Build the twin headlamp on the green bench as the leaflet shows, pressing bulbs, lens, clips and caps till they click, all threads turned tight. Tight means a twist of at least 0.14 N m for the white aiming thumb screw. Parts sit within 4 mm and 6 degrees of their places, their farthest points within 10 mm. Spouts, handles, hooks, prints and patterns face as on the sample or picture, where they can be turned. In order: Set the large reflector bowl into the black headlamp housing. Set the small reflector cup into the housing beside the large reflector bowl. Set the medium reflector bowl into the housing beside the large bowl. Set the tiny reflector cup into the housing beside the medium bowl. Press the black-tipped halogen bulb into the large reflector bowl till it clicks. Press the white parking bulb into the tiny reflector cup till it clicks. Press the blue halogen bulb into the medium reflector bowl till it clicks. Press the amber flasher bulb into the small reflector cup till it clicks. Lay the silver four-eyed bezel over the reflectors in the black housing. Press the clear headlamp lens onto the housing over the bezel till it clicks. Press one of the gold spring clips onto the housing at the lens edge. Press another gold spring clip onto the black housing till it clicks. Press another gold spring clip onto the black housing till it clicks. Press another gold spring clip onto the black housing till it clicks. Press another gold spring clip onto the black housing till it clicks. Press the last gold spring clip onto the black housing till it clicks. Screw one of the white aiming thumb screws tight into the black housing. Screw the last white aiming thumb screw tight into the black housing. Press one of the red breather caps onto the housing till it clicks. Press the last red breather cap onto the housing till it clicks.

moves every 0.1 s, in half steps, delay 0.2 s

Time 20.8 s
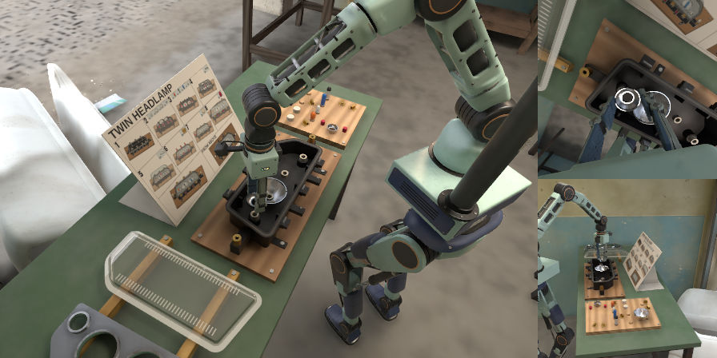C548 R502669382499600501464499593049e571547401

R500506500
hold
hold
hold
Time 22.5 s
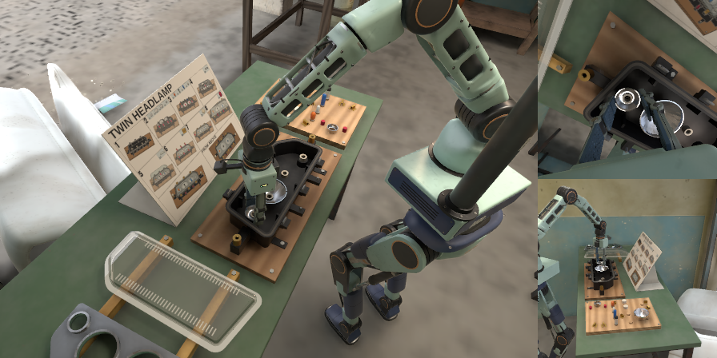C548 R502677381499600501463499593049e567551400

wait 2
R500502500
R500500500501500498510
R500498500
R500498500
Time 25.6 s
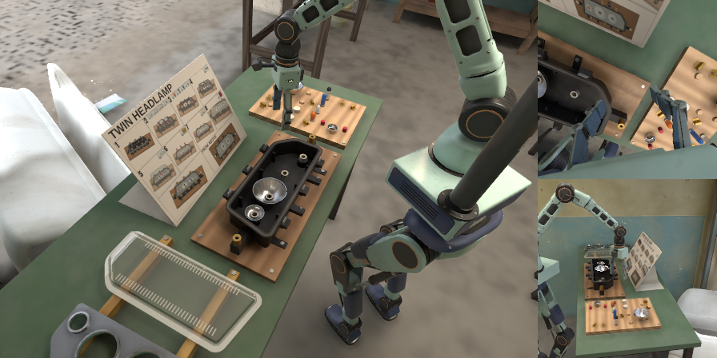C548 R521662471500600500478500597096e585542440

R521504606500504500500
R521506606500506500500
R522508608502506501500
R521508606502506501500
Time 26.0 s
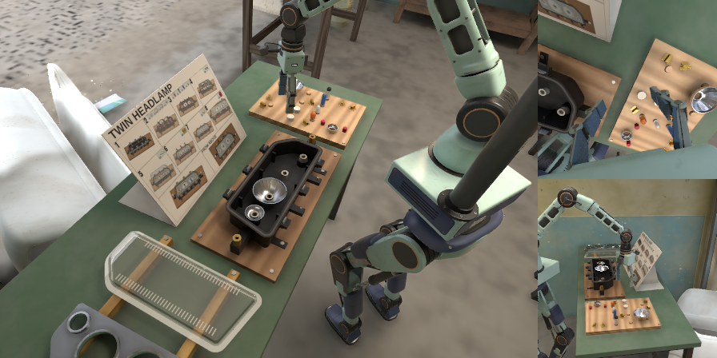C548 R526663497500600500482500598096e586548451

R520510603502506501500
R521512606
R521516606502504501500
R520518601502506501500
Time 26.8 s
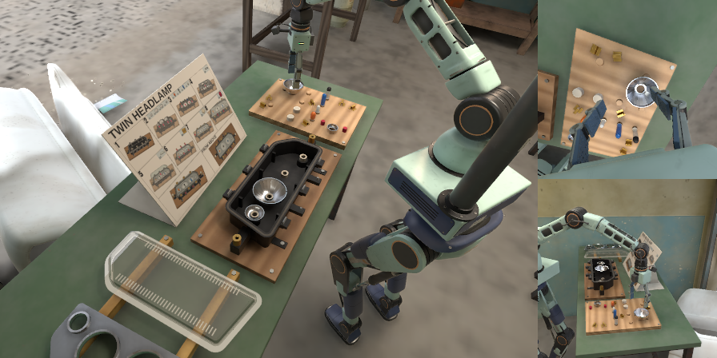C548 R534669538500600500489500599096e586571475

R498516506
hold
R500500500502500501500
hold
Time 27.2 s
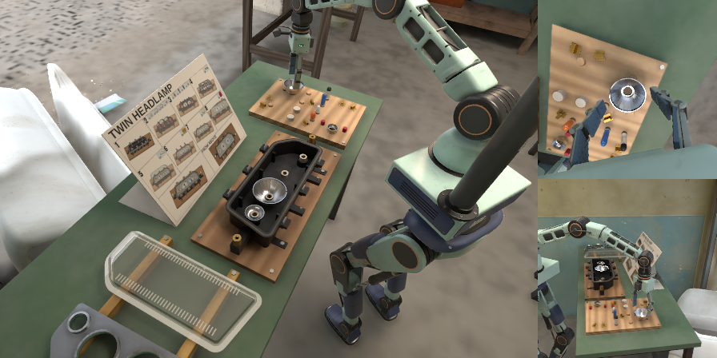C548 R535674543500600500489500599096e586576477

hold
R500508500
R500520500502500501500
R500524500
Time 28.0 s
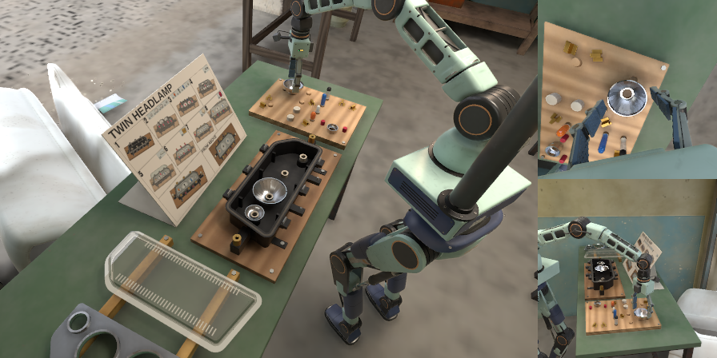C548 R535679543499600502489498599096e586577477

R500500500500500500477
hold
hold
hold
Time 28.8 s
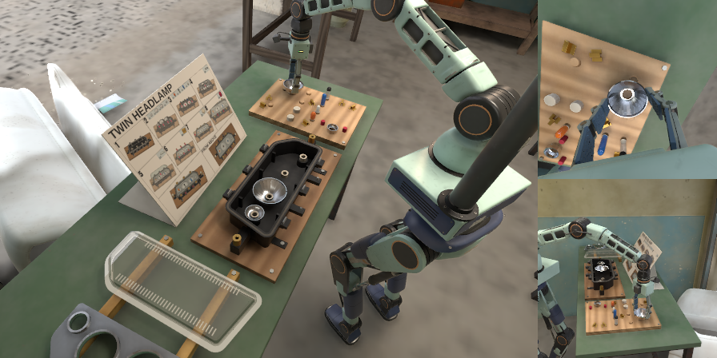C548 R535679543500600502489498599078e586577477

R499480491
R498460478
R495450451
R493456427
R493460410
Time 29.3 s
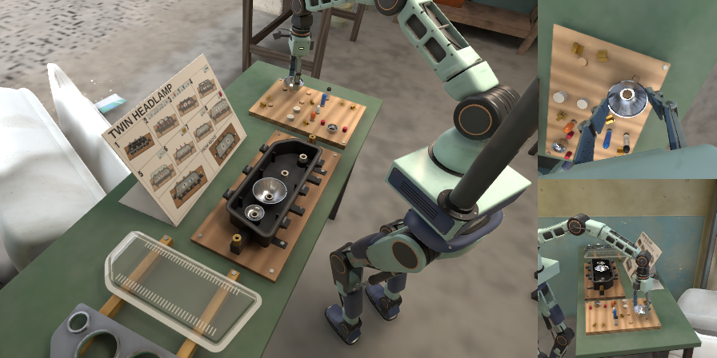C548 R535672538499600502489498599078e587569473

R493466404
R492472399
R491474397
R491478398
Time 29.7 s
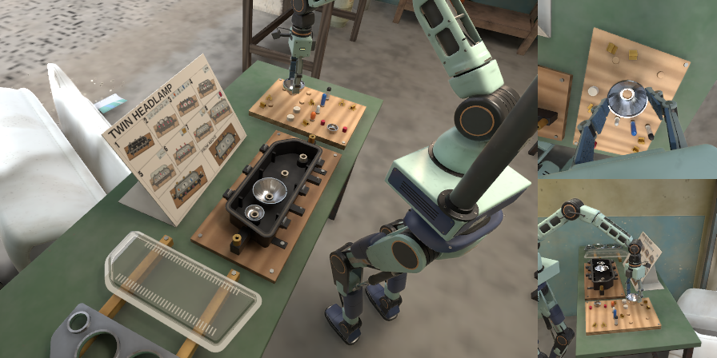C548 R533665517499600502489498599078e588553461

R491480398
R489484398e504460444
R491486398e504466444
R491488397e507470447
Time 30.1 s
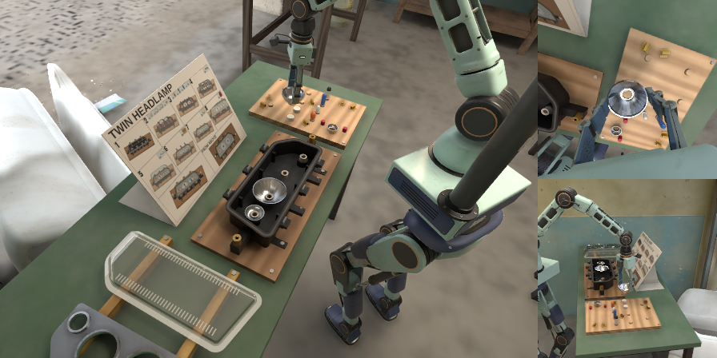C548 R530660492499600502489498599078e589543448

R491488397e508472450
R491490398e507476453
R491496398e505480457
R491498398e504484459
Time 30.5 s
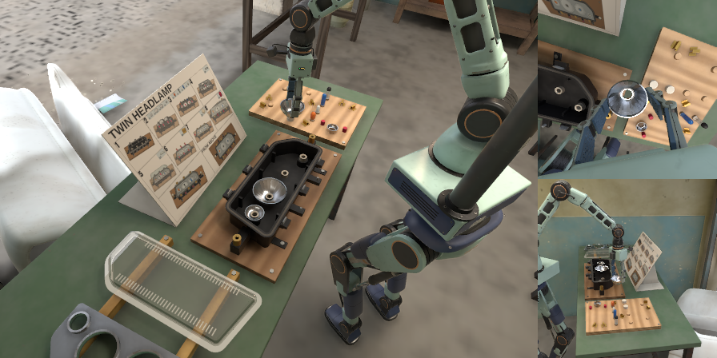C548 R528658469499600502489498599078e591536437

R491500397497500501500e504486459
R491504397
R491510398498500499500
R490518400
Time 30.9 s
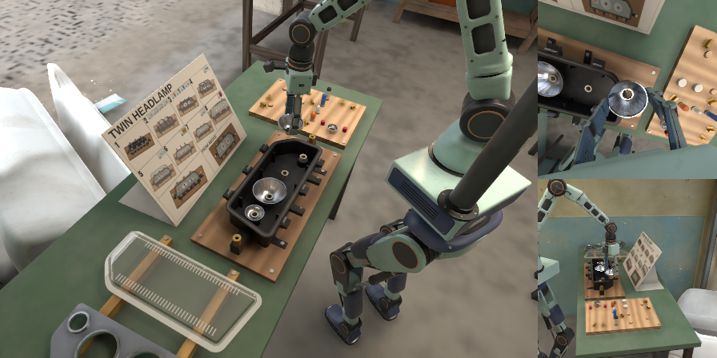C548 R527659450498600501490499599078e592533427

R490528405
R493540421
R494550440
R497546469
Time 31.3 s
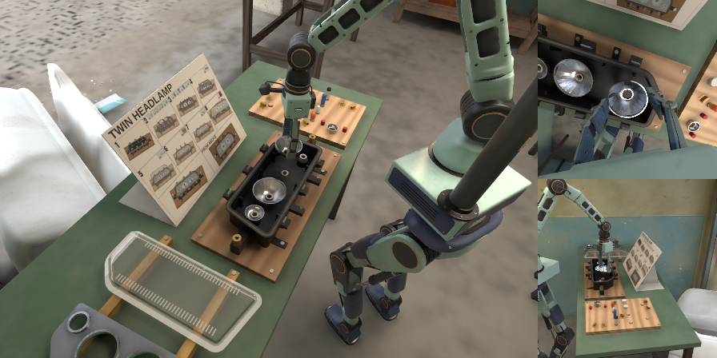C548 R525665429499600501489499599078e588534421

R500532489
R501516498
hold
hold
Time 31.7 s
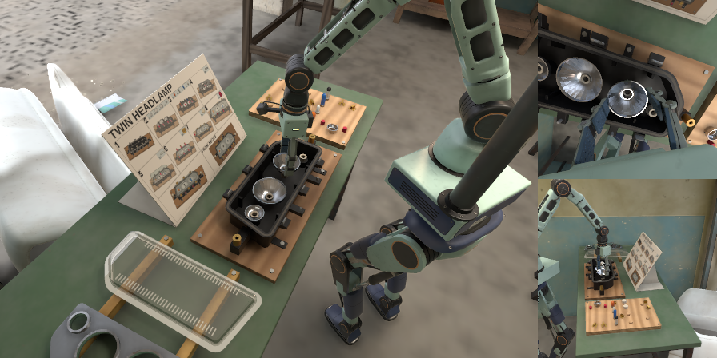C548 R524672425499600500489500599078e583537420

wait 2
R499502502
R499506502500498500500
R499508502
R498508499
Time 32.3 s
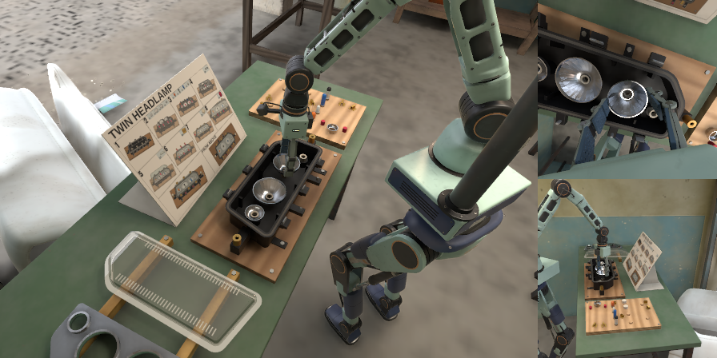C548 R524673425499600500489500599078e583538420

R498508499
R500508500
R500508500
R500508500
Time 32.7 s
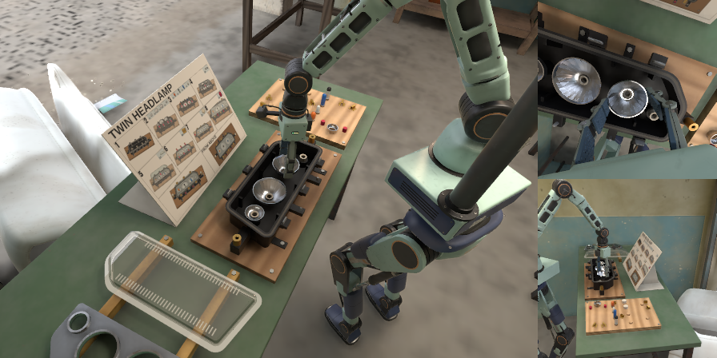C548 R524675425499600500488500599078e582538420

R500510500
R500510500
R500508500
R500506500
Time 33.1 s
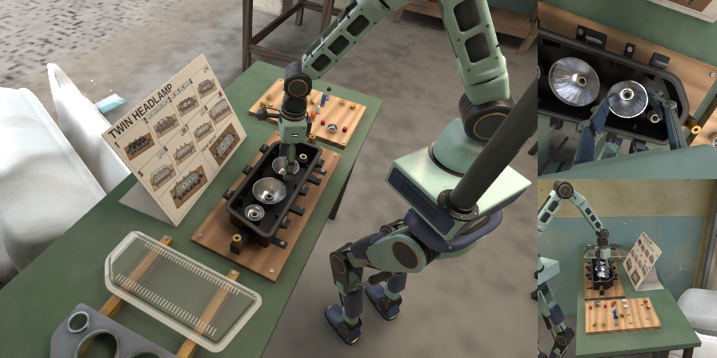C548 R524677425499600500489500599078e580539421

R500504500
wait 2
R502502501
R499500502500500500511
hold
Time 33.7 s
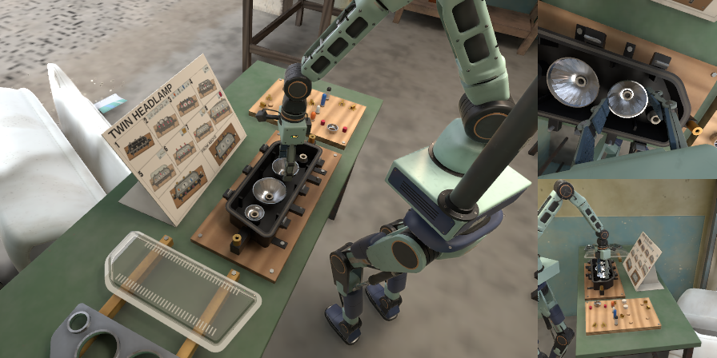C548 R524677425499600501489499599078e580540420

hold
hold
hold
hold
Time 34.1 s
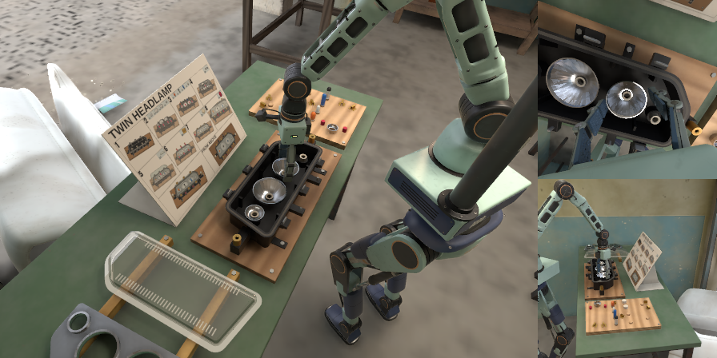C548 R524677425499600501489499599089e580540421

R503478503
R509458510
R523452530
R539458551
R555468571
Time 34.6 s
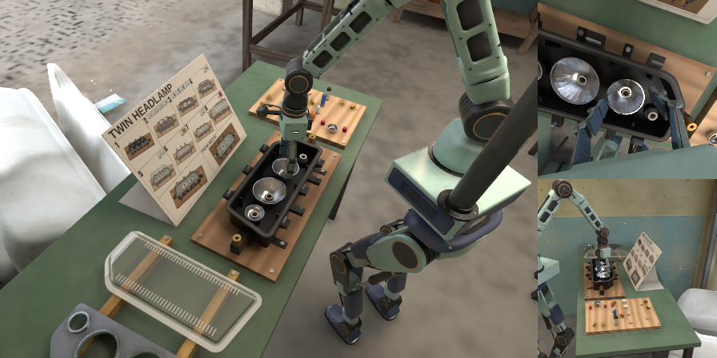C548 R526671428499600501489499599089e586536421

R562478580500502500466
R563488585
R563494585
R564500586
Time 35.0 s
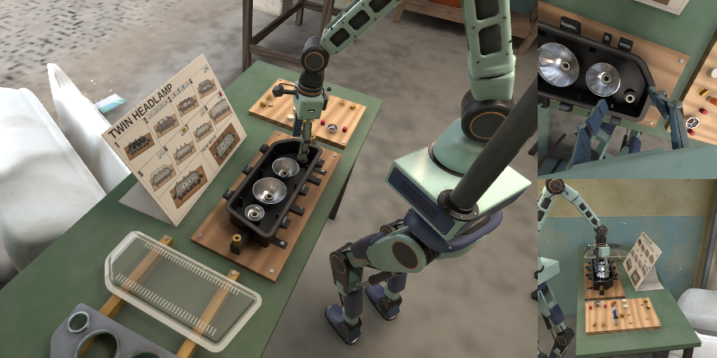C548 R537665443498600501489499599086e596531426

R564504586
R563510583501502498500
R563514583
R561522582
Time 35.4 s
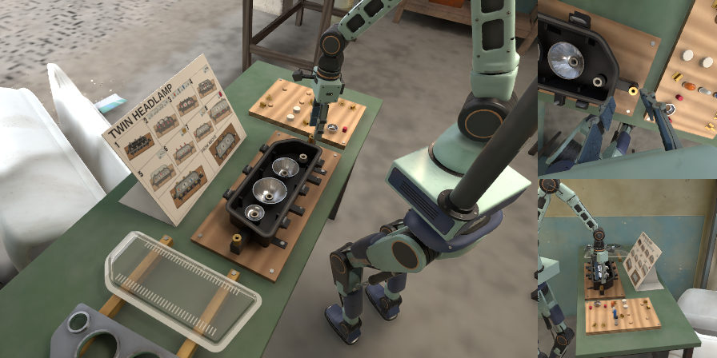C548 R551666461498600500490499599055e603530433

R560528580
R551536570e496518541
R541542556
R524540532
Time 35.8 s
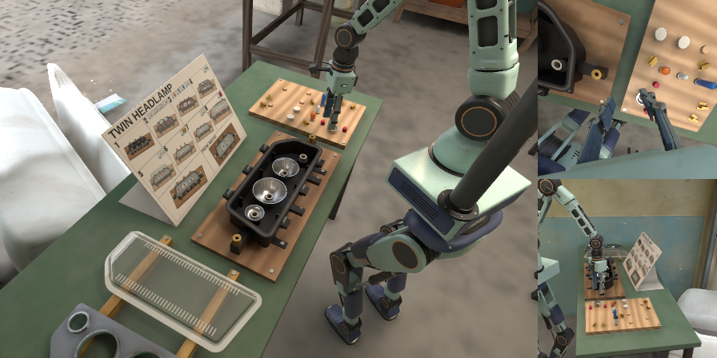C548 R564671479499600500490500600055e604533443

R510530514
R501516503
R500506500
hold
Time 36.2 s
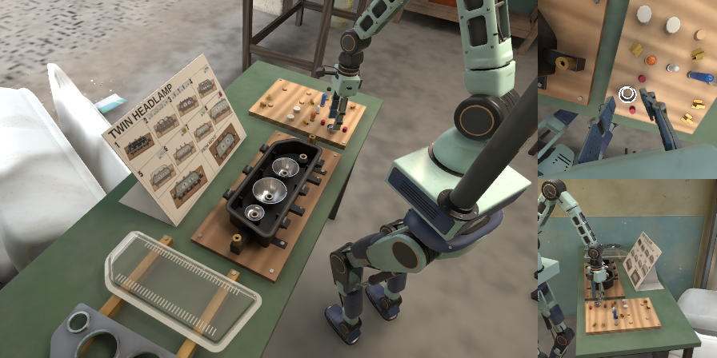C548 R569679485499600501490499600055e602536448

hold
hold
R498510499500502500500
R498522499
R498526499
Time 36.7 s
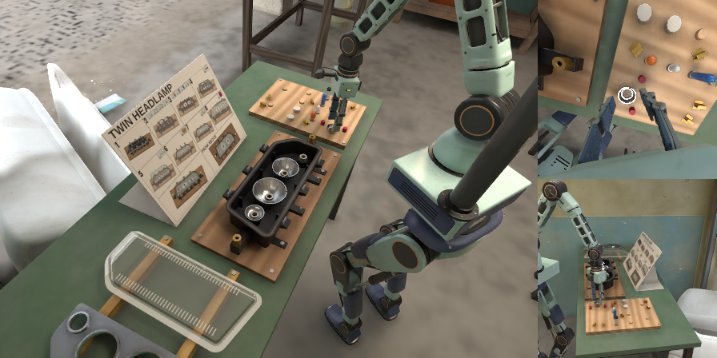C548 R568680485499600501491499600055e601537448

R499520497501500498500
R498512499
R500506500
hold
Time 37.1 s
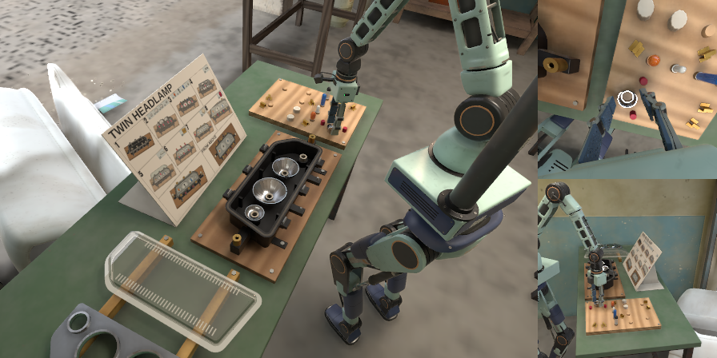C548 R568684485500600501491499600055e598539450

hold
R500500500500500500477
hold
hold
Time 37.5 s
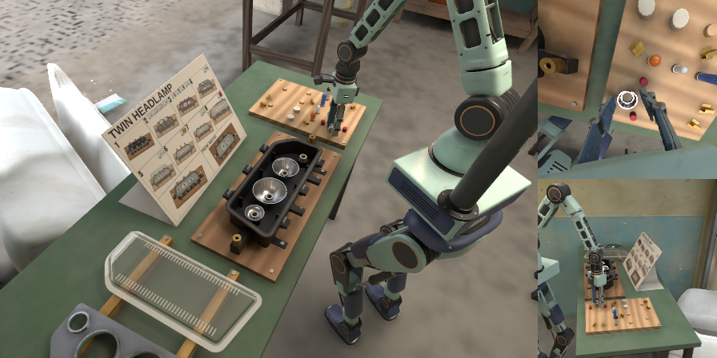C548 R568684485500600501491499600055e598539450

hold
hold
hold
hold
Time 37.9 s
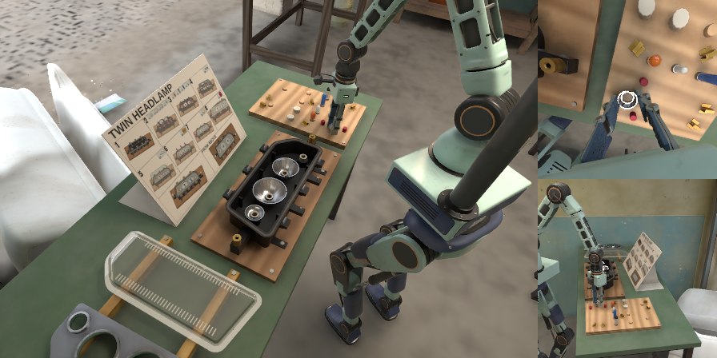C548 R568684485500600501491499600038e598539451

hold
R496476494500498500500
R489450483500494500500
R475436459500490500500
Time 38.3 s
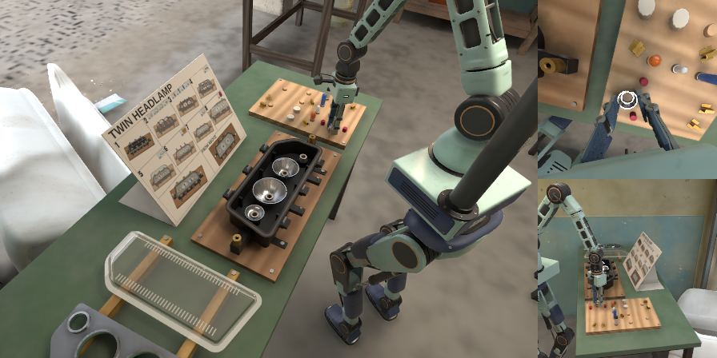C548 R568683485500600501491499600038e599538449

R460438436500488500500
R448448421500486500500
R446458414498484499500
R441466410498484499500
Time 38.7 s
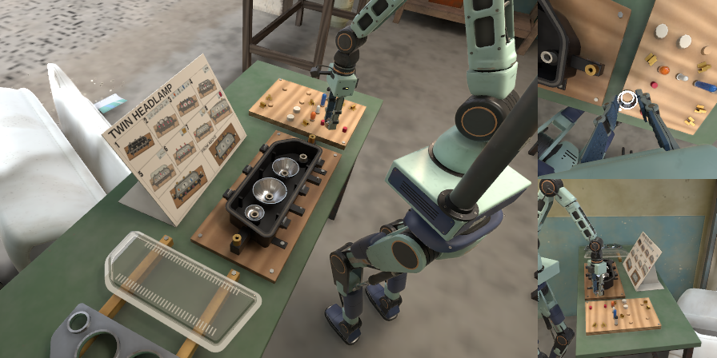C548 R560670472500600502482498598038e603531437

R440474410497484501500
R438486407497484501500
R441498410497484501500
R448518421500486500500
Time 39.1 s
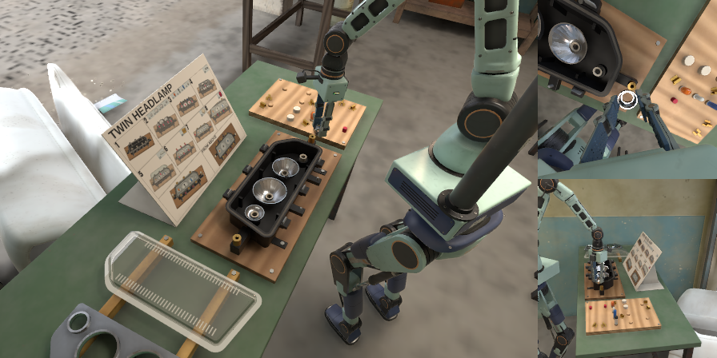C548 R547664452500600501470499596038e602529428

R458532440500490500500
R475538463499494502500
R492532486497496501500
R500518500
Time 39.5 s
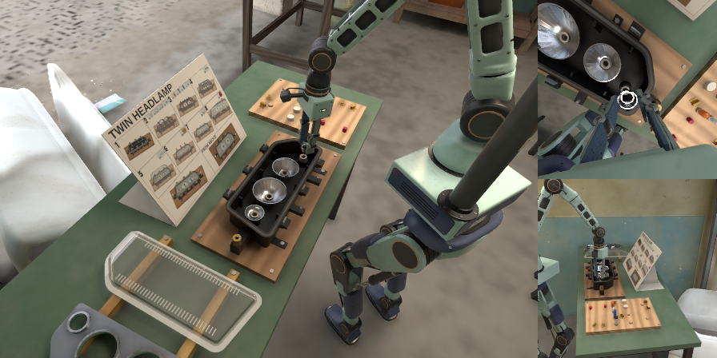C548 R538669439500600501463499593038e594532426

hold
R500500500
hold
hold
hold
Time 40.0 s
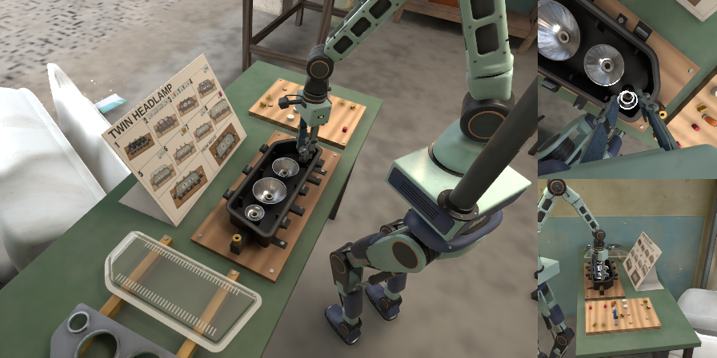C548 R538672439500600500462500593038e592533427

R500502500502500501500
R499508502
R501510503
R502512501
R502512501
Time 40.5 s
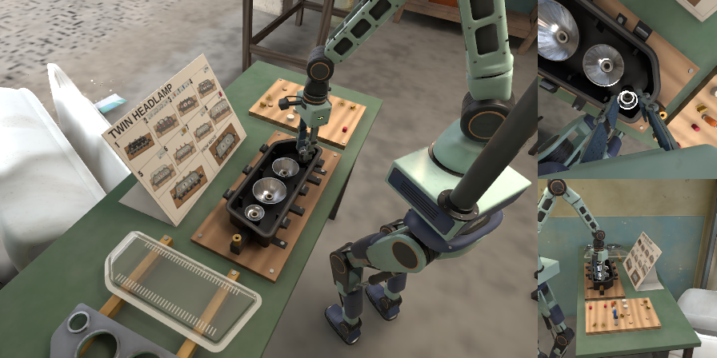C548 R538673439499600501462499593038e591534427

R500512500
R498510499
R500510500
R500510500
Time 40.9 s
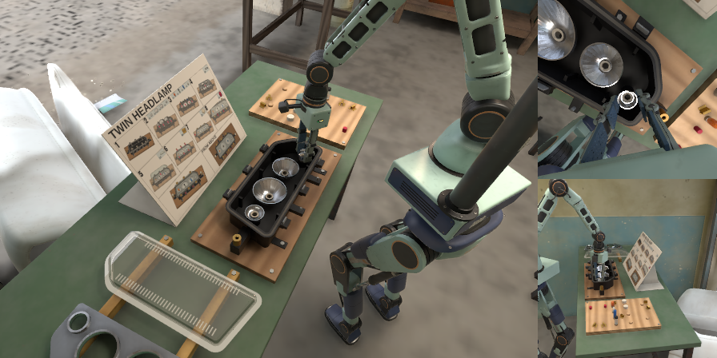C548 R538676439499600501462499593038e590535428

R500508500
R500506500
hold
hold
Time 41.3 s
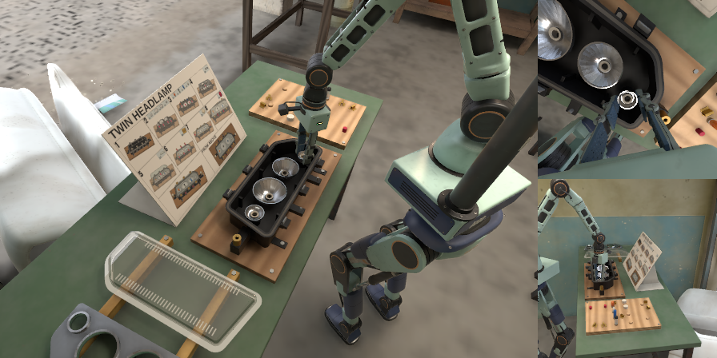C548 R538677439499600501462499593038e588536428

R500502500
R500500500500500500510
R500500500500500500507
hold
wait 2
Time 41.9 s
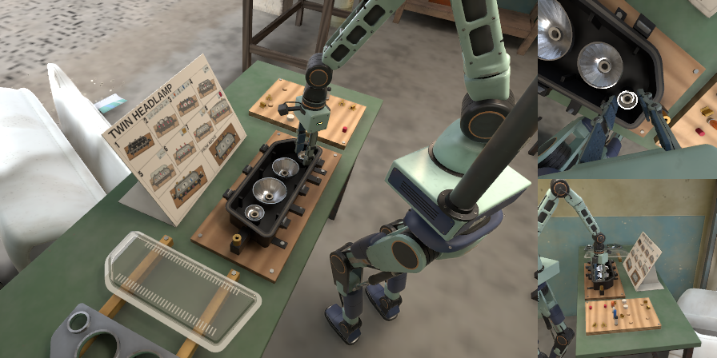C548 R538677439499600501462499593045e588536428

hold
R500476500
R501456503
R506452513500504500500
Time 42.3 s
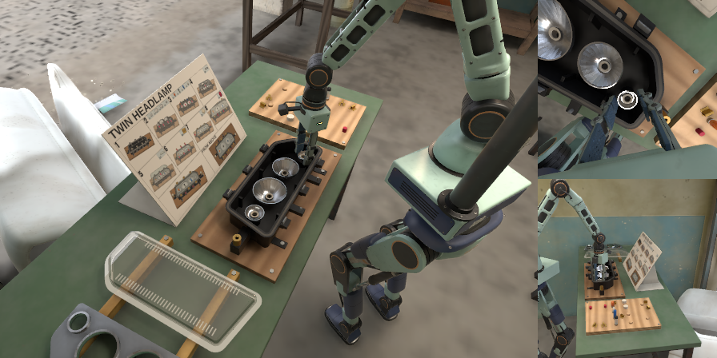C548 R538675439499600501462499593045e590535428

R509460527500506500500
R517466553500510500500
R525472575500514500500
R530480592500518500500
